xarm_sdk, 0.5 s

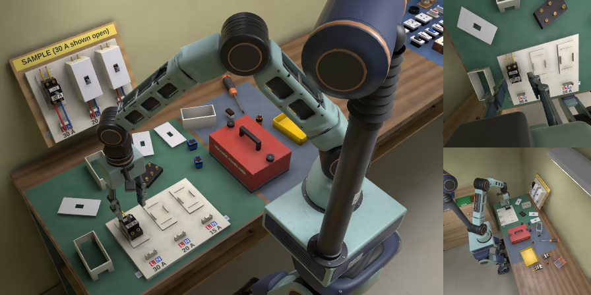R 357 395 919, 1 0 -100, 1 -100 0, 56. Base. Camera -394 689 1920, 55 -44 -71, -62 -79 1
arm.set_servo_cartesian([356.8, 394.8, 919.0, -179.8, -0.3, 0.3])
arm.set_gripper_position(344)
base.move(0.0, 0.0, 0.0)

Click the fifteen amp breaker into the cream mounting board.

arm.set_servo_cartesian([386.4, 274.8, 974.3, -179.9, -0.2, 1.2])
arm.set_gripper_position(363)
base.move(0.1, 0.2, 0.0)
